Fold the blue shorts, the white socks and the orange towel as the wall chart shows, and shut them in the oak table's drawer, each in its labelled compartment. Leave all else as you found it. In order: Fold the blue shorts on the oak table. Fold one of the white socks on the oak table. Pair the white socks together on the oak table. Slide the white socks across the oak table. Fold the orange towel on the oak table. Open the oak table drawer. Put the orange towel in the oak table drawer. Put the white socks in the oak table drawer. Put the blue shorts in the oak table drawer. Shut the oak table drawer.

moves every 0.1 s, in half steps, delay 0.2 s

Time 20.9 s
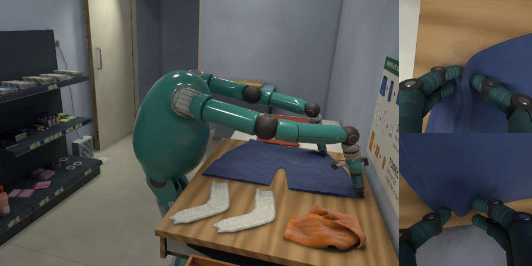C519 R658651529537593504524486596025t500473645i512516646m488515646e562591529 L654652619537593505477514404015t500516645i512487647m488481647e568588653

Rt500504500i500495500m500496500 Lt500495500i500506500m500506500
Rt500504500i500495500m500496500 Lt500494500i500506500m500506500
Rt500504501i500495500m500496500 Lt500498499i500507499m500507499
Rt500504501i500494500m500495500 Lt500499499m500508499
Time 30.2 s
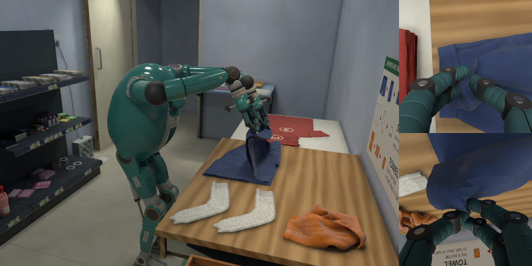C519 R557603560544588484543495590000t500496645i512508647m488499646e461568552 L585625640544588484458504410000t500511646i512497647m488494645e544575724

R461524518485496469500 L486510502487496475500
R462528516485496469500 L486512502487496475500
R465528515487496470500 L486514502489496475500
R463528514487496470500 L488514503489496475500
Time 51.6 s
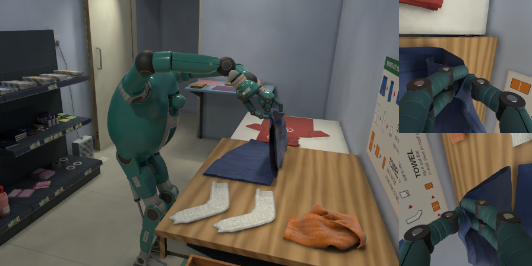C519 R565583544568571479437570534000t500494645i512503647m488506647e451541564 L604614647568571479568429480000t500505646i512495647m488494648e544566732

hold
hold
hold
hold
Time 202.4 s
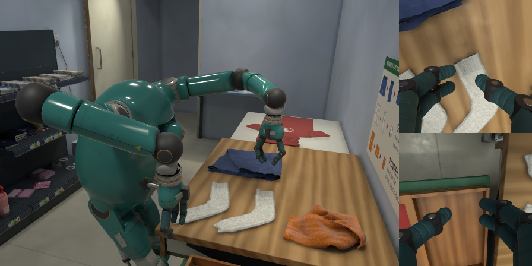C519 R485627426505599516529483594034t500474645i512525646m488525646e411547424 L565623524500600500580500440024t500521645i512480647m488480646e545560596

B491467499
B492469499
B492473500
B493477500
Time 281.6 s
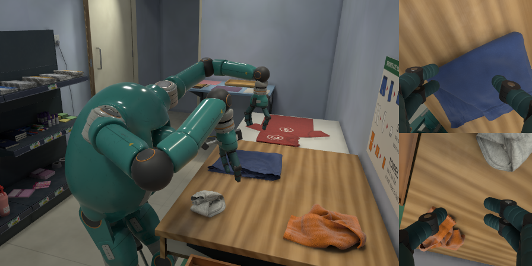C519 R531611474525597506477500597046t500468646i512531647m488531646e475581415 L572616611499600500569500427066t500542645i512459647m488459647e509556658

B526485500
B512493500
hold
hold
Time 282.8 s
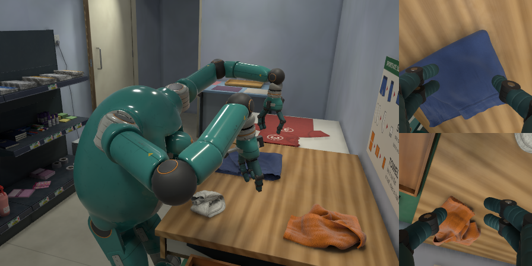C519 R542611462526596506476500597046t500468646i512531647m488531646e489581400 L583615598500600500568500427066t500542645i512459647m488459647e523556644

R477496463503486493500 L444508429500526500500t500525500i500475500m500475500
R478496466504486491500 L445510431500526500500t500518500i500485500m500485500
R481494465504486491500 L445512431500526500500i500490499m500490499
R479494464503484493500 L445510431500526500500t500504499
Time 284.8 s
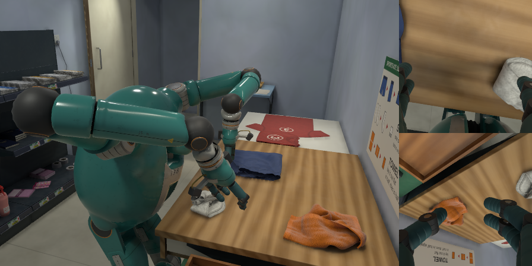C519 R522606427539585535433500575046t500468646i512531647m488531646e427544397 L528629524500600501482501402126t500575646i512426647m488426647e554559596

R488498479502492496500 L460518438498520499500
R488500479502492496500 L459520435500520500500
R488498479503492497500e489506500 L459520435500520500500
R488498479503492497500e488510497 L458520437500520500500
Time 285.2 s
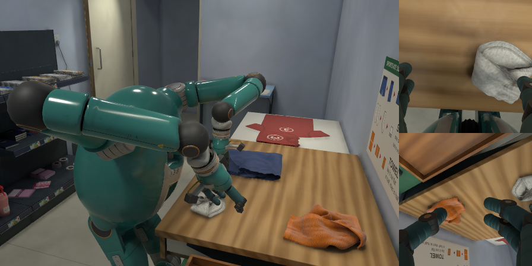C519 R519606423539583539429500570046t500468646i512531647m488531646e424542399 L519633511500600501468501405126t500575646i512426647m488426647e556561577

R489498482503492497500e490506498 L462518443500518500500
R492498488e496502500 L477510463
L492504488498504499500
hold
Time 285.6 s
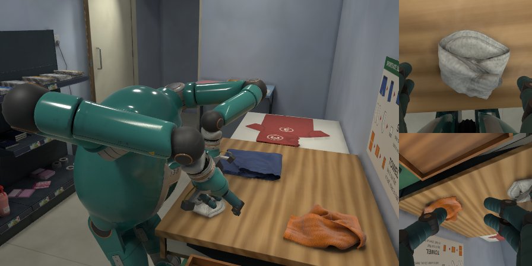C519 R517605419538582543425500566046t500468646i512531647m488531646e422543399 L510636498501600502456502410126t500575646i512426647m488426647e554564559

hold
hold
hold
L500518500
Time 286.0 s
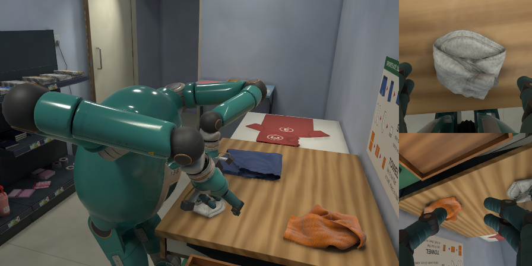C519 R517605419538582543425500566046t500468646i512531647m488531646e421543399 L510637497501600501455501411126t500575646i512426647m488426647e554564557

L500536500
L498546499
L498544499
L497544501
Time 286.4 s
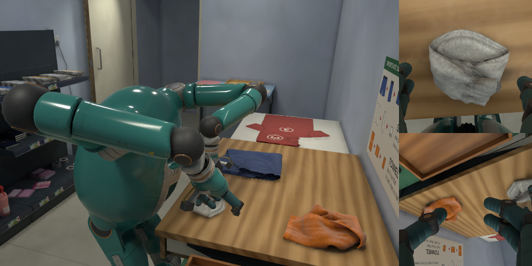C519 R517605419538582543425500566046t500468646i512531647m488531646e421543399 L510642497501600501455501411126t500575646i512426647m488426647e554567556

L499542502499500502500
L500530500
L500518500
L500508500e499498497
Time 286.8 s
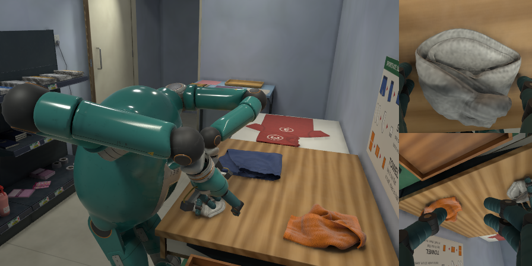C519 R517605419538582543425500566046t500468646i512531647m488531646e421543399 L510651497500600501455501411126t500575646i512426647m488426647e554573555

hold
hold
Lt500496500i500504500m500504500
Lt500488500i500512500m500512500
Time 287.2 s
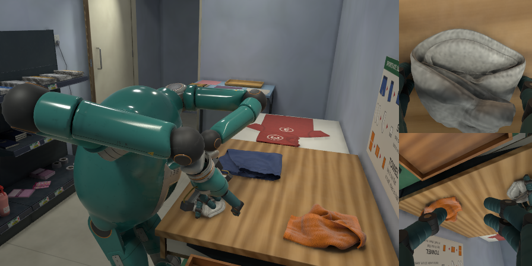C519 R517605419538582543425500566046t500468646i512531647m488531646e421543399 L510652497500600501455500411126t500575646i512426647m488426647e554574555

L500502500t500488500i500512500m500511500
Lt500490500i500511500m500510500
Lt500492500i500511500m500511500
Lt500492500i500511500m500511500
Lt500492500i500511500m500511500
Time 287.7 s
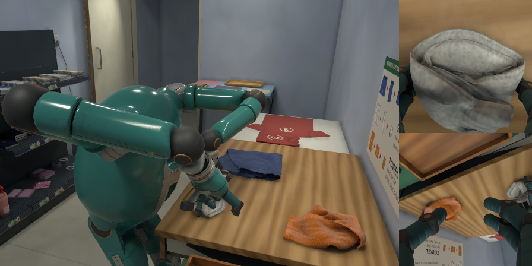C519 R517605419538582543425500566046t500468646i512531647m488531646e421543399 L510652497500600500455500411108t500565645i512440647m488439647e554574555

Lt500492500i500511500m500511500
Lt500491500i500511500m500511500
Lt500491500i500505500m500504500
Lt500490500i500505500m500505500
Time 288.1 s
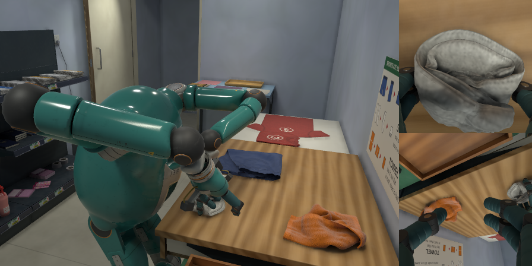C519 R517605419538582543425500566046t500468646i512531647m488531646e421543399 L510652497500600500455500411088t500556645i512452647m488451647e554574555

Lt500490500m500505500
Lt500497501i500505500
Lt500488500i500514499m500513499
Lt500476496i500522496m500522496
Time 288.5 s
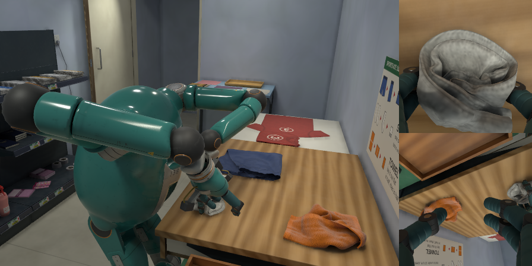C519 R517605419538582543425500566046t500468646i512531647m488531646e421543399 L510652497500600501455501411073t500547645i512457647m488456647e554574555

Lt500475495i500521496m500521496
Lt500483497i500515498m500515498
Lt500495500i500508500m500508500
Lt500500501i500504501m500504501
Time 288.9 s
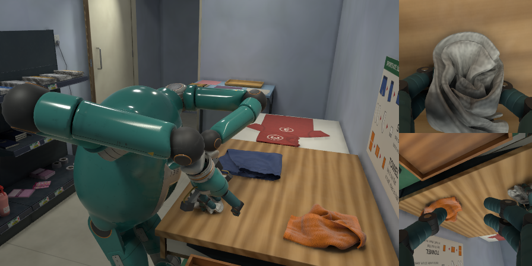C519 R517605419538582543425500566046t500468646i512531647m488531646e421543399 L510652497500600500455500411040t500530644i512474644m488472645e554574555

Lt500502502i500502502m500502502
hold
Lt500502501m500501501
hold
Lt500501501
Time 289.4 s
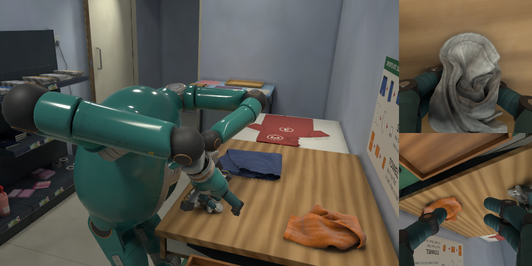C519 R517605419538582543425500566046t500468646i512531647m488531646e421543399 L510652497500600501455501411023t500523644i512483646m488482646e554574555

Lt500501501i500500501
Lt500502501m500500501
hold
Lt500501501
hold
hold
Lm500501500
Li500501500
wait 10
L503490503
L505478504
L506470505
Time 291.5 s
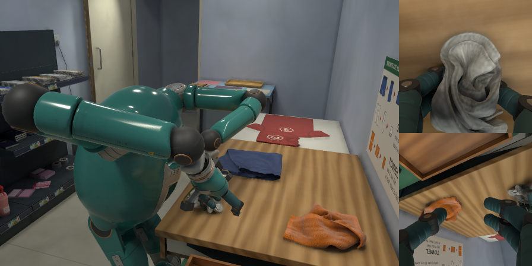C519 R517605419538582543425500566046t500468646i512531647m488531646e421543399 L510652497500600500455500411025t500525645i512484647m488482647e554574555

L506468507t500499500
L505468509
L506470507
L505470504m500501500
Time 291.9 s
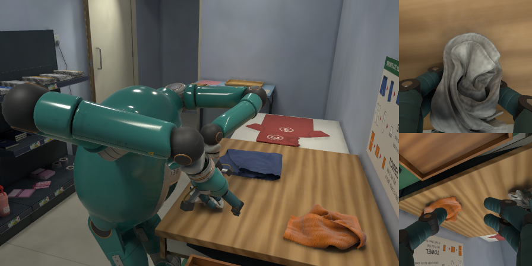C519 R517605419538582543425500566046t500468646i512531647m488531646e421543399 L511646498500600500455500411025t500525646i512484647m488482647e555570557

L507470510
L515474529
L523480550i500501500
L527484561
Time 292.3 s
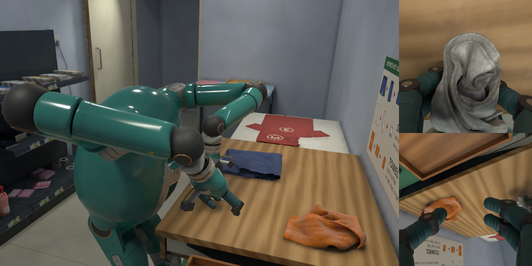C519 R517605419538582543425500566046t500468646i512531647m488531646e421543399 L512640500500600501455500411025t500525646i512484647m488482647e555566560

L528484563
L529482562
L527482561m500501500e498480578
L527484561
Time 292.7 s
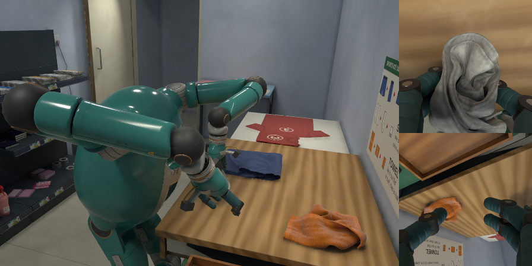C519 R517605419538582543425500566046t500468646i512531647m488531646e421543399 L518636512500600500455500411025t500525646i512484647m488482647e557564575

L528484563
L529490572
L526498582
L526500589
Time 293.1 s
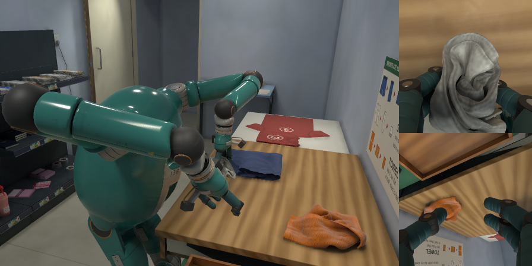C519 R517605419538582543425500566046t500468646i512531647m488531646e421543399 L523633523500600500455500411025t500525646i512484647m488482647e555560592

L524500583e457492599
L517500560
L509500535
R501502498 L506500520
